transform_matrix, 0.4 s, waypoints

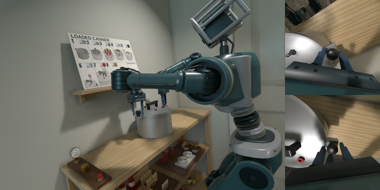R 476 -117 179, -1 -1 -100, 34 -94 0, 46. L 476 173 176, 0 0 -100, 65 76 0, 43. Base. Camera -151 789 397, 68 -73 -13, -74 -67 -12
right matrix: 0.942 0.335 -0.008 0.476 0.335 -0.942 -0.005 -0.117 -0.010 0.002 -1.000 0.179; gripper: 0.046
left matrix: -0.760 0.650 0.000 0.476 0.650 0.760 0.003 0.173 0.002 0.003 -1.000 0.176; gripper: 0.043
base: 0.000 0.000 0.000

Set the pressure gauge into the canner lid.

right matrix: 0.941 0.339 -0.009 0.476 0.339 -0.941 -0.005 -0.118 -0.010 0.002 -1.000 0.182
left matrix: -0.761 0.649 0.001 0.475 0.649 0.761 0.003 0.175 0.001 0.002 -1.000 0.181; gripper: 0.046
